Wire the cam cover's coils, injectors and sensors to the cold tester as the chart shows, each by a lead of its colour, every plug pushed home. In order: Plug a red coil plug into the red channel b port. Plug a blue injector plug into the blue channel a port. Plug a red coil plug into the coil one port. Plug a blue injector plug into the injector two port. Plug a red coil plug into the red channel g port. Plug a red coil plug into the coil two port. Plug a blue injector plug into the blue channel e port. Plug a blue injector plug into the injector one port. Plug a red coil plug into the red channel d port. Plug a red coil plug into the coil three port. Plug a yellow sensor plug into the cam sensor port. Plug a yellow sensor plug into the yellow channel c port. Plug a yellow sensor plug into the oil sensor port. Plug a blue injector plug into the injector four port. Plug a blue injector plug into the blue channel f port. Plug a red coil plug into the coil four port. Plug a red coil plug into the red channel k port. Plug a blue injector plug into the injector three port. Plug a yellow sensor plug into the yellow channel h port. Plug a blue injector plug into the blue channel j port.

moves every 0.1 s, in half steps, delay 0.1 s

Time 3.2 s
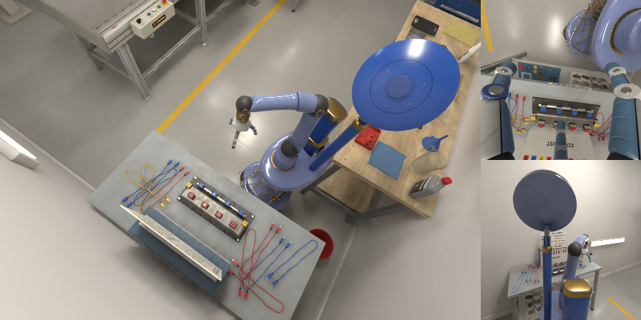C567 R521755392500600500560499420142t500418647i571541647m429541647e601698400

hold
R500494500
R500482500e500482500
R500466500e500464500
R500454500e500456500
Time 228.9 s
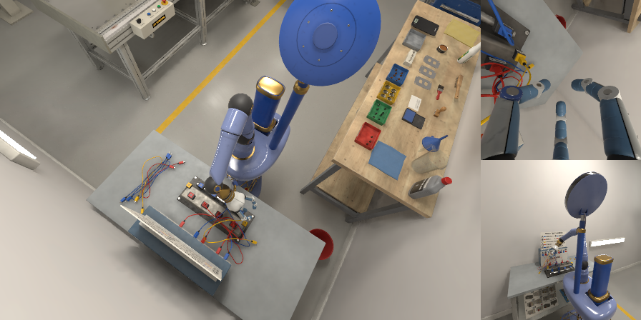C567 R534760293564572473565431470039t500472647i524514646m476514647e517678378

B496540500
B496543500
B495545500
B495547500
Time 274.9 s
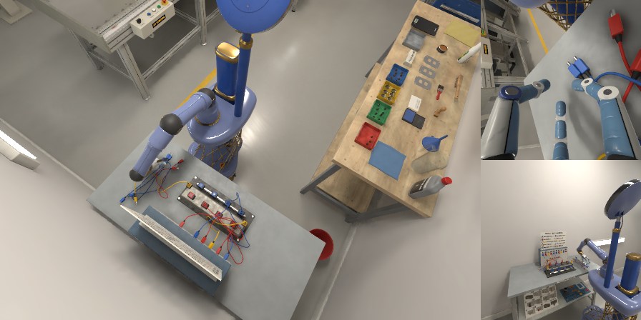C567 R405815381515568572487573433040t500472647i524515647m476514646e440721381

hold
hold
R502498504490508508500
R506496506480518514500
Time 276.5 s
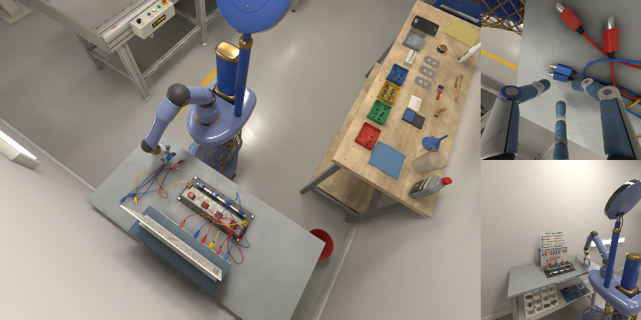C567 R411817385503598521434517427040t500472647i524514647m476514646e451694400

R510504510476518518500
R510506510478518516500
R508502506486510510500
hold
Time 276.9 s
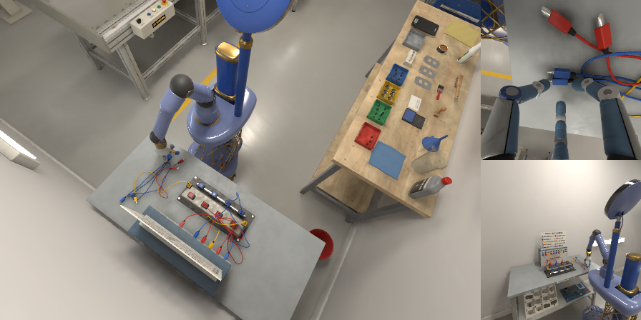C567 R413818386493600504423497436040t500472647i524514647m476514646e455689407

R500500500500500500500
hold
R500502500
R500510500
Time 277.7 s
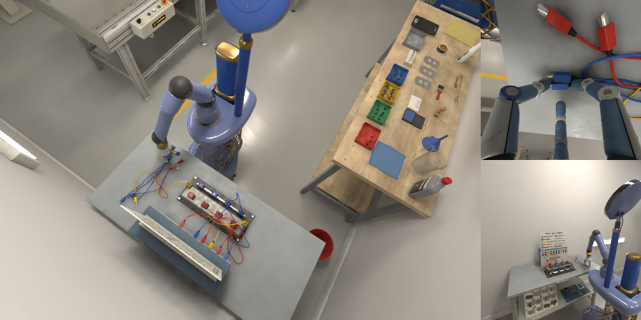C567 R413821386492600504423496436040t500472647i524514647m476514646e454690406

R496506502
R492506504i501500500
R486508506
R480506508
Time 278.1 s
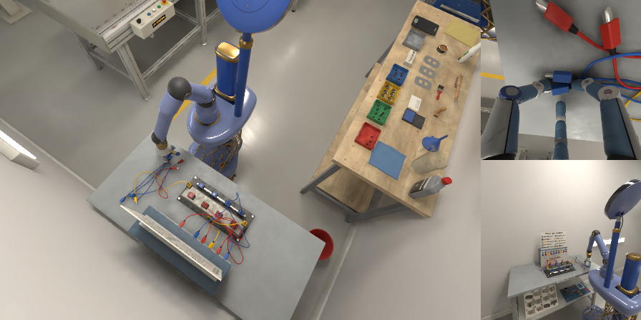C567 R412823386492600503423496436040t500472647i524514646m476514646e452690405

R476502508
R474502510
R476500510
R484496506e500502498
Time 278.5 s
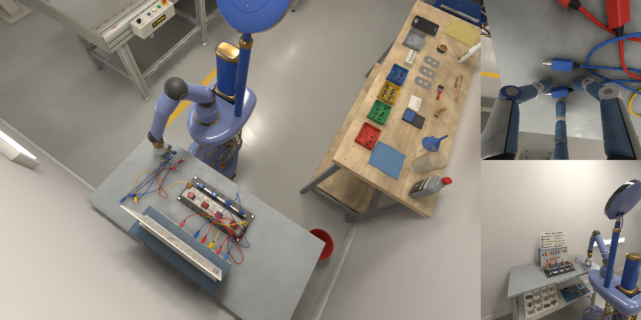C567 R407823388493600503423496436040t500472647i525514646m476514646e448691406

R492488502
R498478500
R500474500502500500500
R498476494512494492500
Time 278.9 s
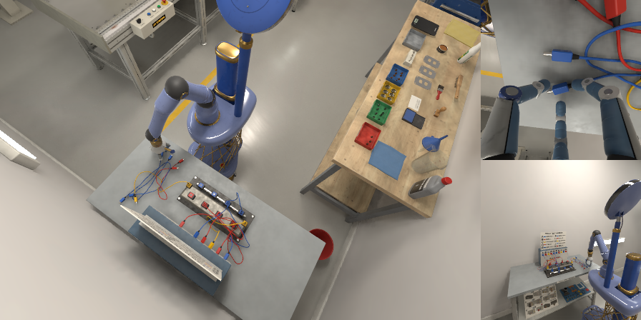C567 R405820389492600503423496436040t500472647i525514646m476514646e449691407

R496480488522486482500
R494488484526482478500
R494492486526482478500
R496496486526482478500
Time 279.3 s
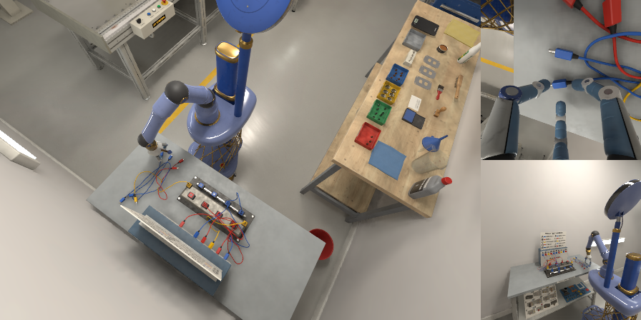C567 R405816387503598519431516429040t500472647i525514646m476514646e449693403

R498498486526482478500
R498500486524482478500
R498502488524482478500
R496504488526482478500
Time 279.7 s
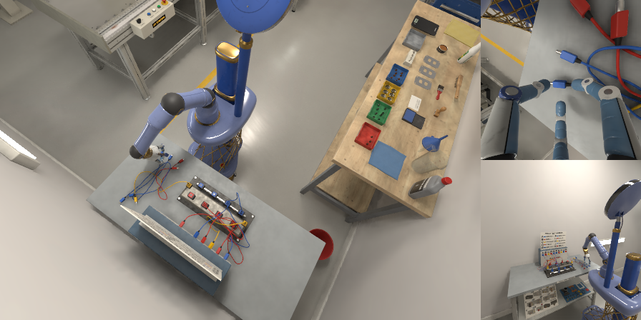C567 R404815384515591538446540426040t500472647i525514646m476514646e444702394

R498504488526482478500
R500504488526482478500
R500504488526482480500
R498504488526482480500
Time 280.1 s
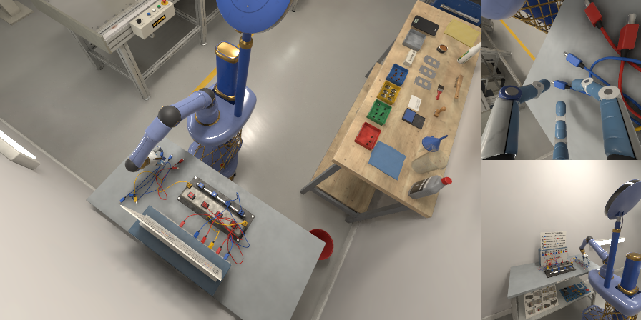C567 R404815382522578558464562430040t500472647i525514646m476514646e439714386

R500504488524484480500
R500504494514490486500
hold
R500500502500500500500
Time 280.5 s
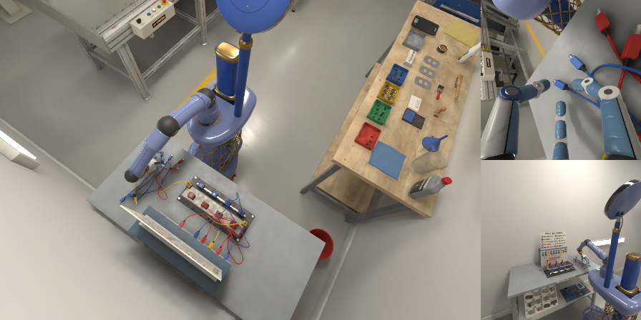C567 R404815380525567570479574437040t500472647i525514646m476514646e436725380

hold
R502502502500496500500t500503500i498499500m502499500
R504508520500480500500t500505500i496498500m504498500
R508514538500464502500t500505500
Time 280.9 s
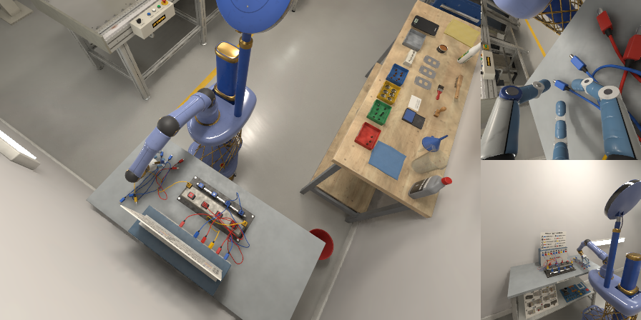C567 R404816381522567571481574436038t500473647i524514646m477513646e436725380

R508520534500458502500t500505500i496498500m504498500
R506524518500462500500t500505500i496498500m504498500
R504522506500476500500i496498500m504498500
R502518502t500502499i497498499m503498499
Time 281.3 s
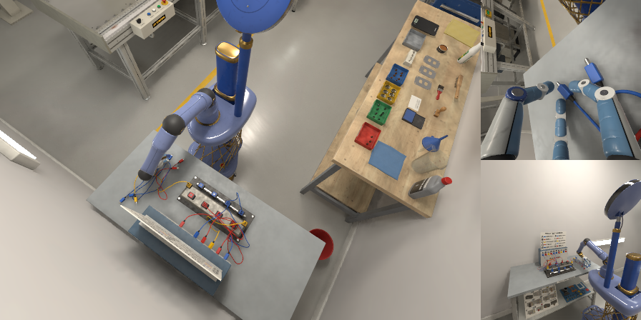C567 R405821387502567574499574433027t500480647i519511646m481511646e443721380

Rt500507497i491495496m509495496
R498504500t500512495i486493493m514492493
Rt500510496i488494494m512494494
Rt500494503i504503503m496503503
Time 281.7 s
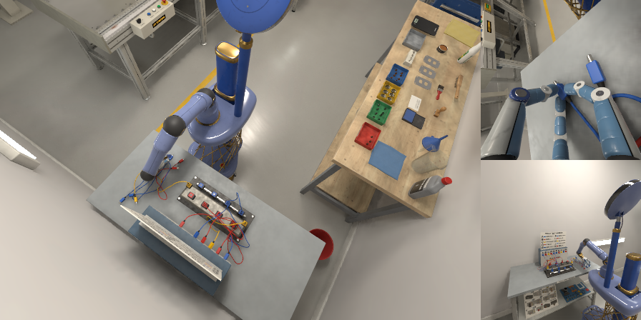C567 R404822387500567574499574433010t500489643i513506644m487505644e444722379

Ri505505504m495506504
Rt500490504i505506504m495507504
Rt500503501i492497501m507497501
Rt500505500i489496498m511496497
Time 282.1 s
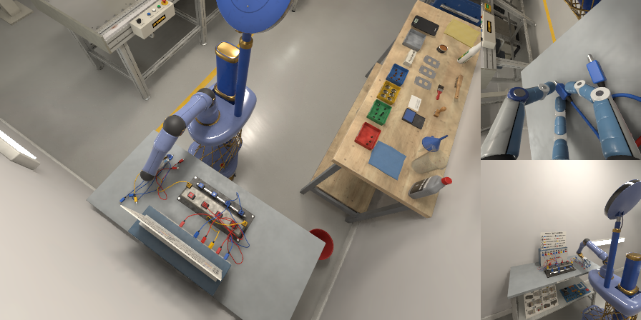C567 R404822387500567574499574433020t500481647i515508646m485508646e444721379

Ri488496497m512496496
Ri487497494m513497494
hold
hold
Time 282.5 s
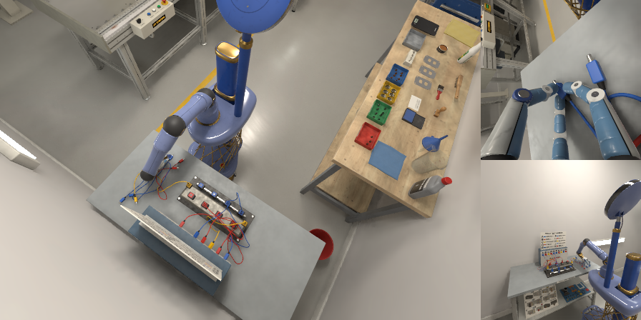C567 R404822387500567574499574433011t500486647i512505647m487505647e444722379

hold
hold
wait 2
R502476498500500502500
R504454494500500506500
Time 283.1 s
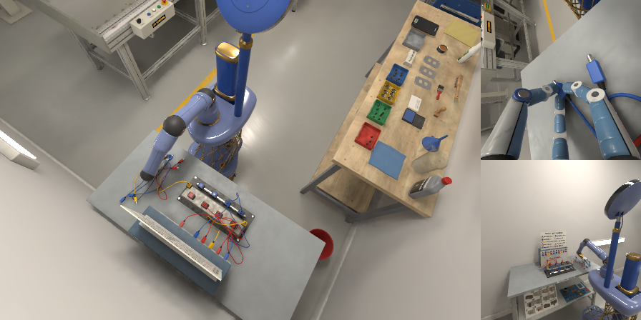C567 R404822387500567574499574433011t500486647i512505647m487505647e444722379

R508446490498500514500
R510444482498502526500
R518432468494502538500
R527422456489502546500
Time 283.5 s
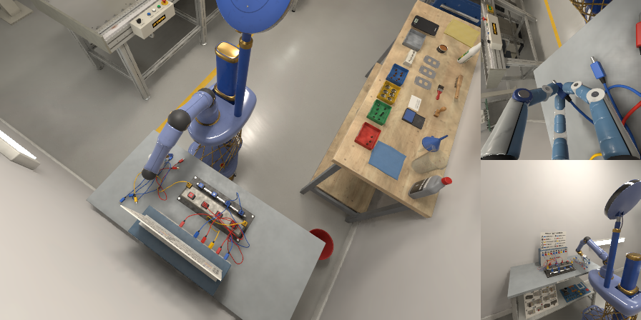C567 R406810384491568573488572431011t500486647i512505647m487505647e450714382

R533420444485504550500
R537424438481504550500e584466521
R545426439475502548500
R553428445471500546500
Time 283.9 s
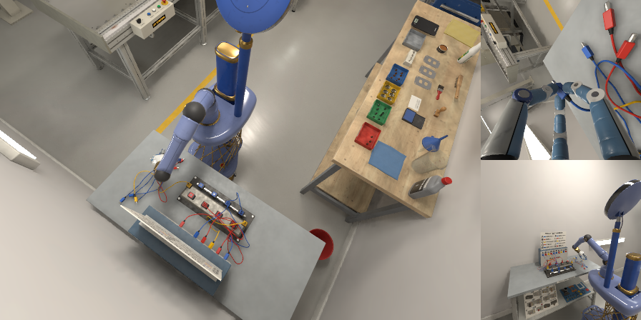C567 R413793372467569564463553424011t500486647i512505647m487505647e468704386

R563428455465500542500
R570430467462500538500
R578434483460502534500
R586440495456502529500
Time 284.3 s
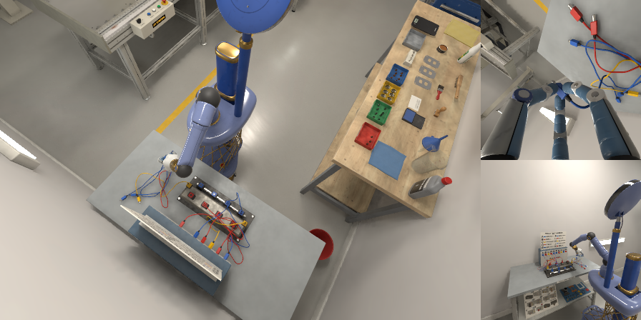C567 R426777362445571544451516414011t500486647i512505647m487505647e483694398

R592450499452500523500
R598462499450500517500
R596486487450502511500
R594512473448502507500
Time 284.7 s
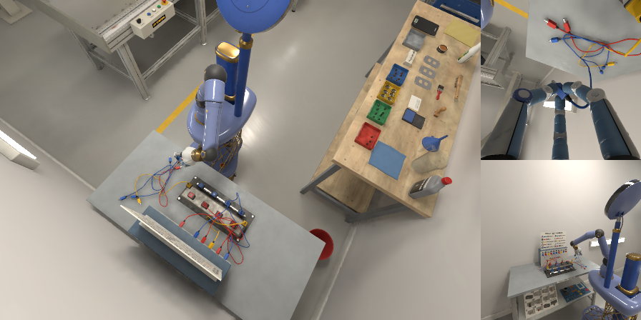C567 R447768361434573517452476416011t500486647i512505647m487505647e488684419

R584536463446502501500
R571552457446500495500
R559564453448500489500
R551570453450498483500
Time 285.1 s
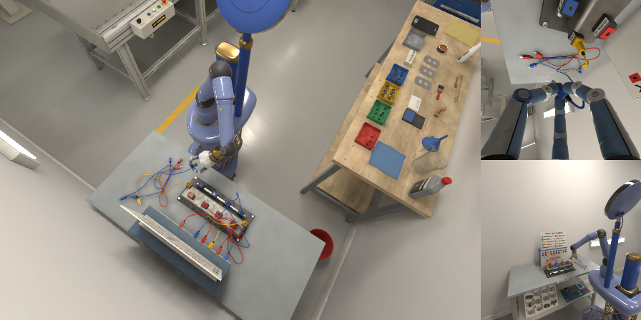C567 R464777351433573488451445433011t500486647i512505647m487505647e493683423

R537568458454498479500
R524564468462498480500
R514558476472498484500
R506552482482498488500
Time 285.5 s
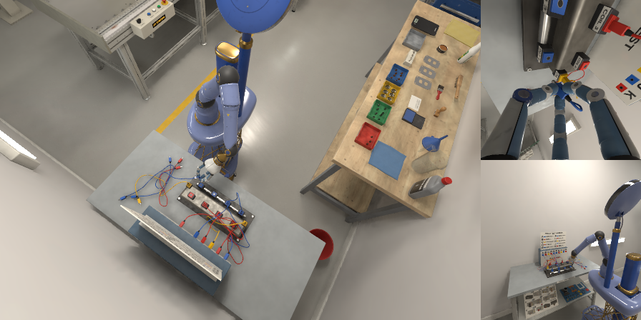C567 R472791343443574465443433451011t500486647i512505647m487505647e501687421

R500544488490498492500
R496536492
R496520496
hold
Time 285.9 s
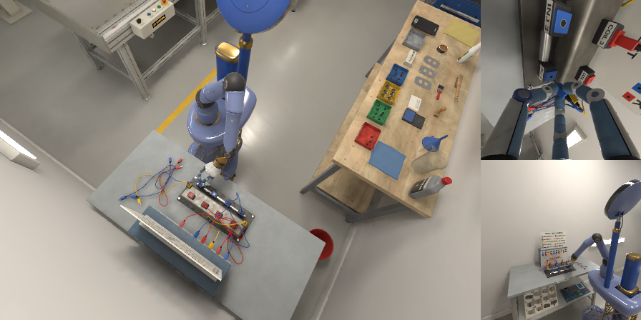C567 R472800340446574460441433455011t500486647i512505647m487505647e508692417

hold
hold
hold
R496506498498500506500
R494512496496500510500
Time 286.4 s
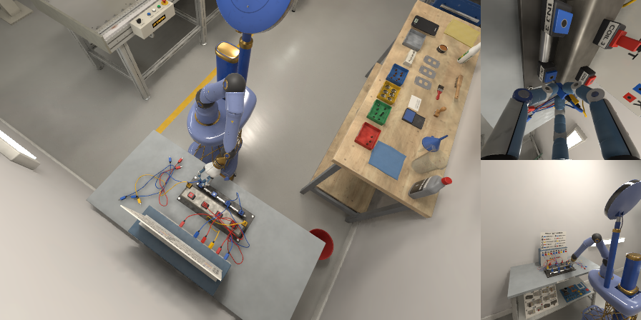C567 R472801340446574460441433455011t500486647i512505647m487505647e509692417

R498512498496500508500
R498510500
hold
hold
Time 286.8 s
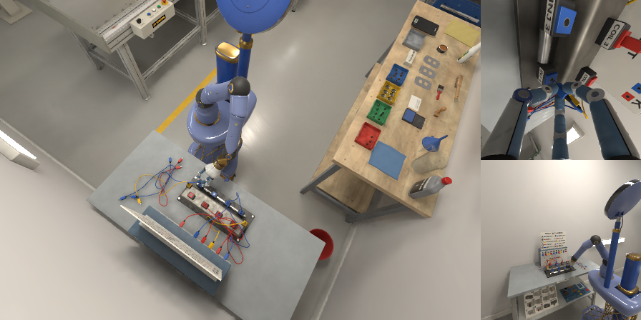C567 R471803339443571458444429457011t500486647i512505647m487505647e515696416

hold
hold
hold
R502502500
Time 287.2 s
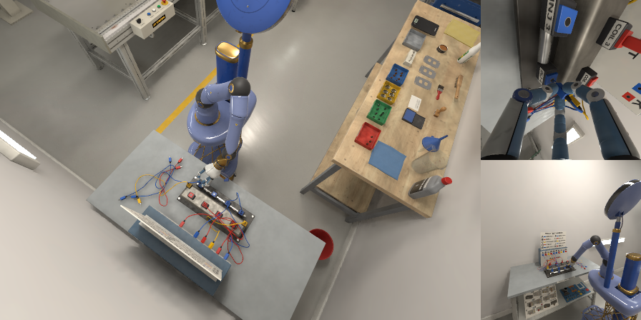C567 R471803339443571458444429457011t500486647i512505647m487505647e515696416

R502506502
R502508502
R500506500
R500508500
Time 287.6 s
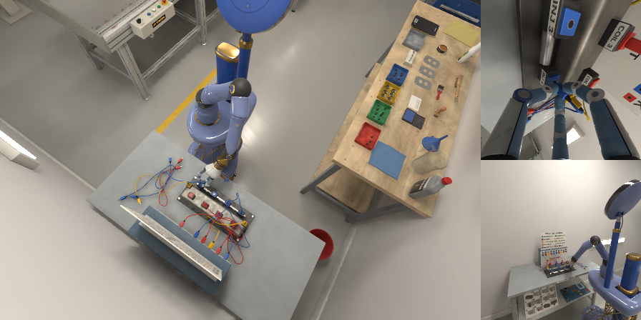C567 R471804339443570458444429457011t500486647i512505647m487505647e516697415

R500510500
R500510500
R498508500
R498508500
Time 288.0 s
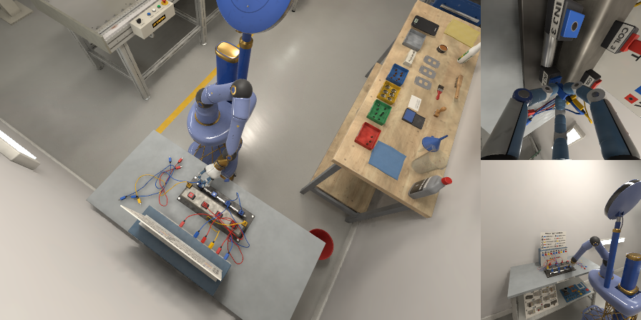C567 R471806339443570458444429457011t500486647i512506647m487506647e517698415

hold
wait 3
Ri494498497m506498497
Ri499500500m501500500
Rt500499500i501500500m499500500
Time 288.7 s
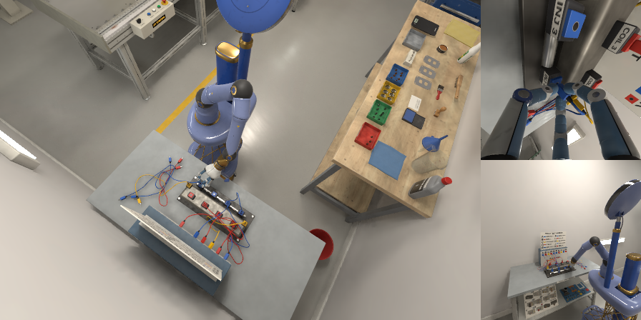C567 R471806340443570458444429457012t500486647i513507647m487507647e517699415

Rt500498500i501501500m499501500
Rt500497500i502501500m499501500
Rt500496500i502502500m498502500
Rt500496500i503502500m497502500
Rt500495501
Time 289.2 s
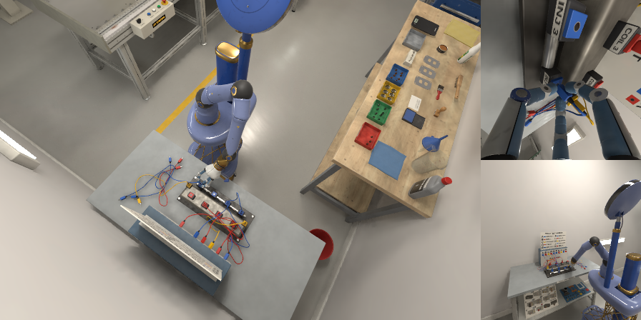C567 R471807339443570458444429457018t500484646i515508647m485508647e518699414

hold
Rt500495501
R500496500
R500492500t500495502
R500486500t500496502
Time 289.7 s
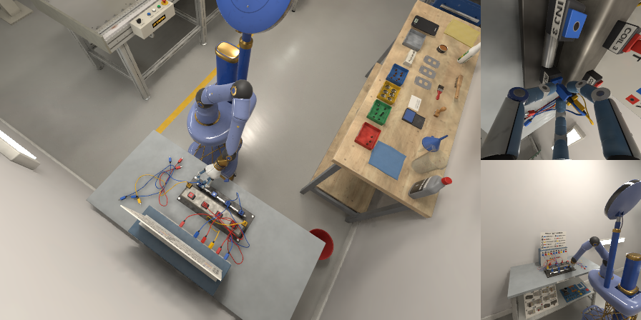C567 R471806339443571458444429457022t500482646i517510647m483510647e517699415

R500480500t500501500m501500499
R500482500t500503499i499500499
R500490500
hold
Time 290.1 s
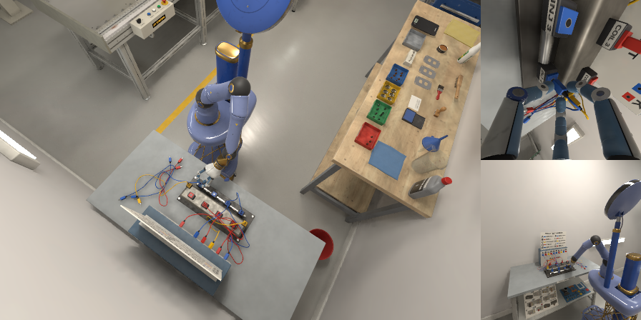C567 R471803339443571458444429457023t500480647i517510647m483510647e515696416

hold
R496498498
R492496496
hold
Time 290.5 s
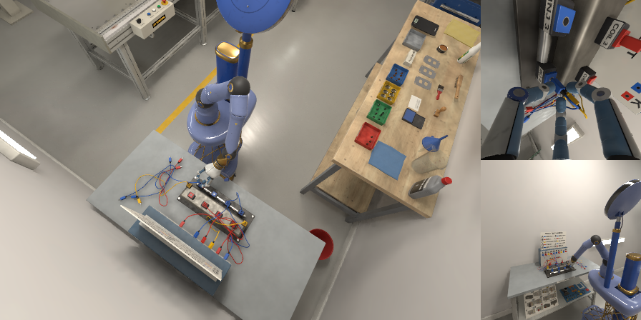C567 R471802339443571458444429457022t500481647i516509646m484510646e514696416

hold
hold
Rt500498500i489494497m510494497
hold
Ri489494497m510494497
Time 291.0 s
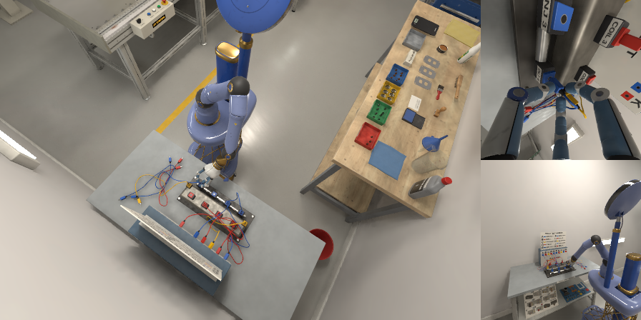C567 R470802339443571458444429457016t500480647i512507646m487507645e514695416

Ri489493495m510494496
Ri489493494m511495496
Rm512495495
Ri489496495m511497495
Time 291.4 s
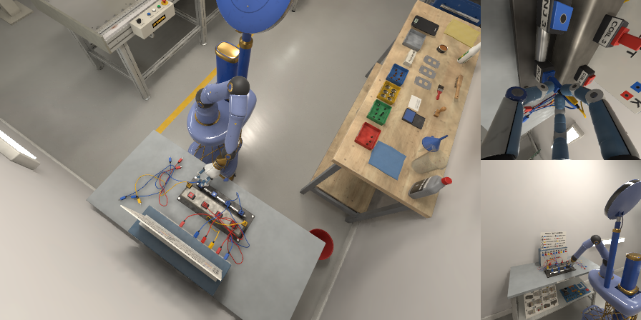C567 R470802339443570458444429457010t500479647i508503645m491503645e514695416

hold
hold
hold
hold
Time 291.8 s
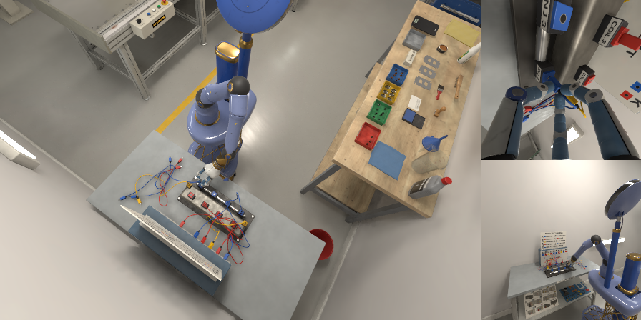C567 R470802339443570458444429457010t500479647i509503645m491503645e514695416

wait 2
R500506500
R500508500
R500510500
R500512500
R502514500
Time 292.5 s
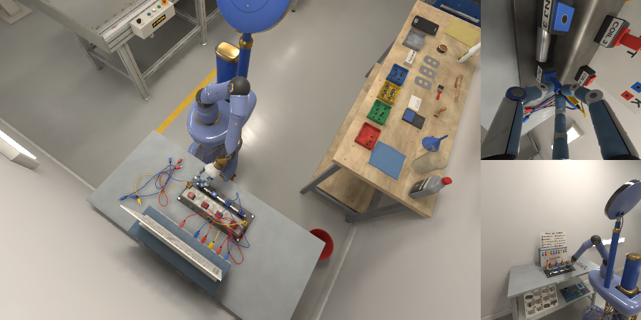C567 R470802339443570458444429457011t500479647i508505646m490505646e514696416

R502516500
R502514500
R502512502
hold
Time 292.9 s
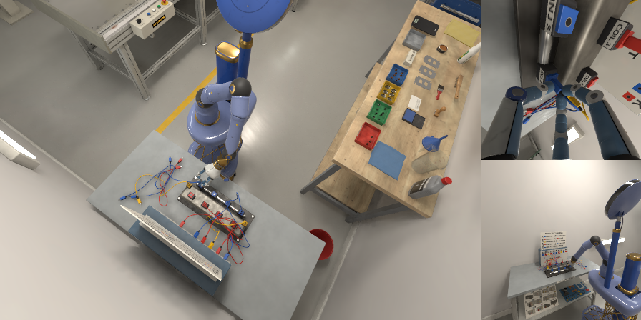C567 R471804339442570458444429457012t500479647i508506646m491507646e516697415

R500510500
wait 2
R498506500t500499500i512504500m489504500
R498502500t500493500i520508500m481508500
R498500500i522509499m479509500
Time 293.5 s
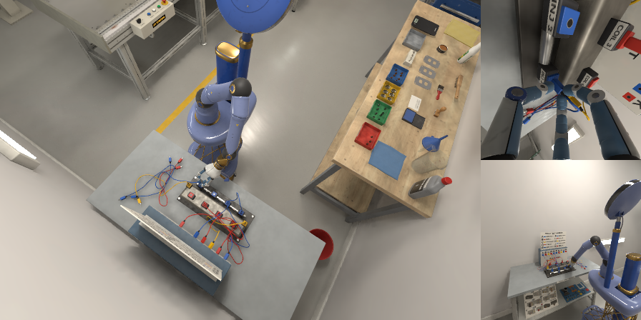C567 R471804339443570458444429457017t500479647i512508646m488508645e516697416

R500494500i513506500m488506501
R500494500i502502501m498501501
R502494500i497499501m503499501
R510486506i496499501
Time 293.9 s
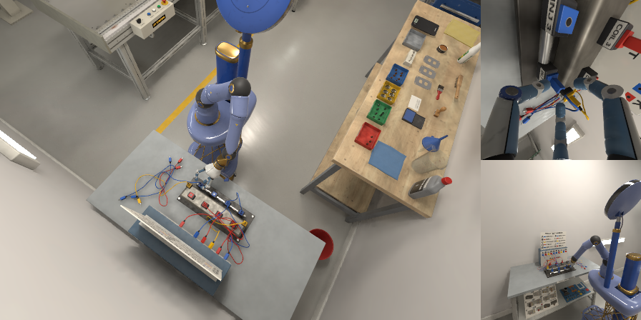C567 R471803339443570458444429457044t500472647i528515646m473515647e515697416

R516474516
R516462522504500504500
R514454524510498508500
R504452524518498514500
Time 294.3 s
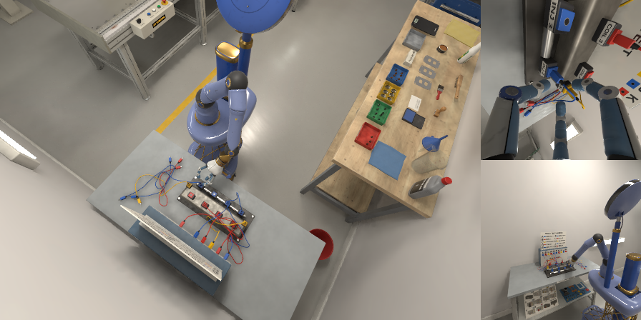C567 R474797343442570459446429455040t500472647i524514647m475514647e511692420

R490454522528498522500
R472456520540496526500
R458456517550496525500
R446458519554498521500
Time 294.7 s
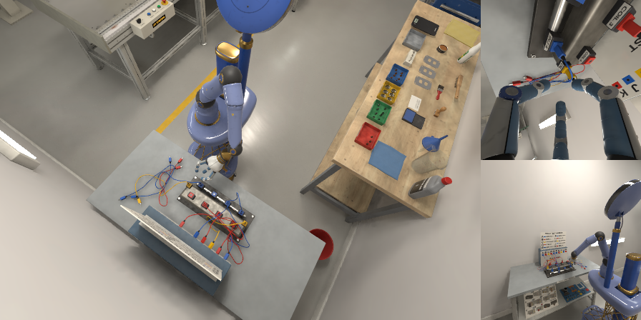C567 R470787348432568474459434437040t500472647i524514647m475514647e504688422

R440466519556498517500
R436474519558498511500
R434482519560500503500
R432492521558500497500
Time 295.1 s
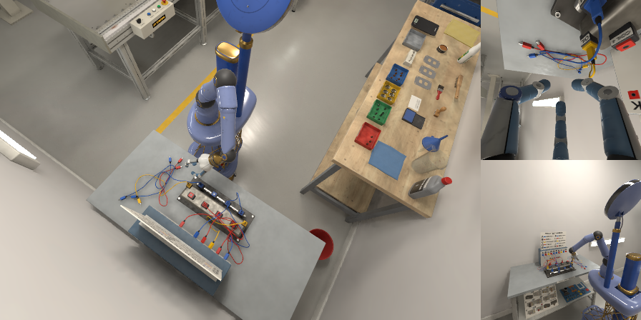C567 R457779353426567501465463414040t500472647i524514647m475514647e499687417

R430500523556500491500
R432510523554500485500
R432520521552500479500
R436532519550498473500e471530440
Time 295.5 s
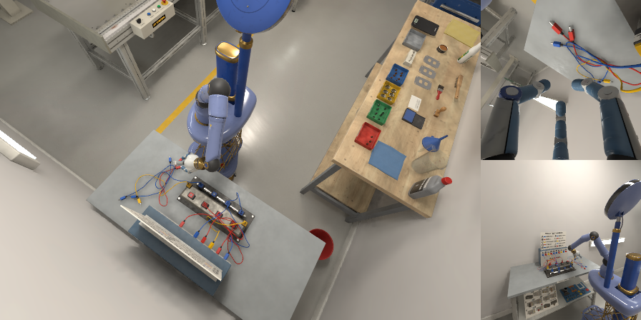C567 R443780359432567530465505407040t500472647i524514647m475514647e493690407

R442540517548498469500
R448548517544498463500
R450554515541498458500
R454558515535498456500
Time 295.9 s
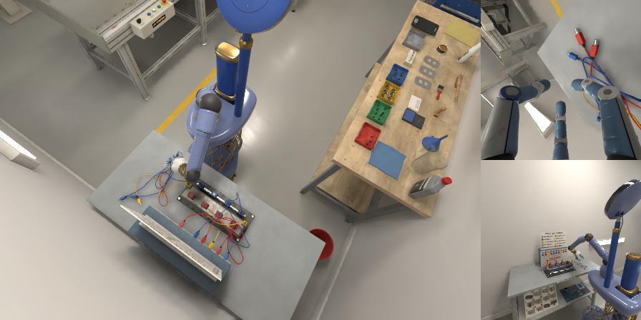C567 R431790364450568553473546416040t500472647i524514647m475514647e484698394

R460560516531498452500
R466560518527498450500
R470560518521498452500
R478552516514498460500
